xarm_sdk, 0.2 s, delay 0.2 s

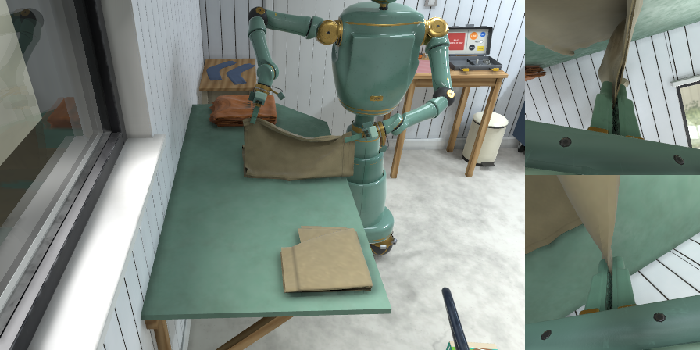R 371 -575 221, 42 -30 -86, 90 1 44, 3. L 419 -178 153, 1 -94 -33, 87 -15 46, 3. Base. Camera 2026 -562 1039, -83 1 -55, 2 100 0
right.set_servo_cartesian([371.1, -574.8, 220.6, 153.1, 16.1, 82.5])
right.set_gripper_position(25)
left.set_servo_cartesian([419.3, -177.8, 152.9, 125.5, 55.2, 31.0])
left.set_gripper_position(25)
base.move(0.0, 0.0, 0.0)

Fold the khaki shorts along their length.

right.set_servo_cartesian([312.2, -576.2, 176.1, 143.9, 12.6, 81.7])
right.set_gripper_position(20)
left.set_servo_cartesian([387.2, -177.4, 126.5, 116.6, 41.9, 18.7])
left.set_gripper_position(0)
base.move(-0.2, 0.0, 0.0)
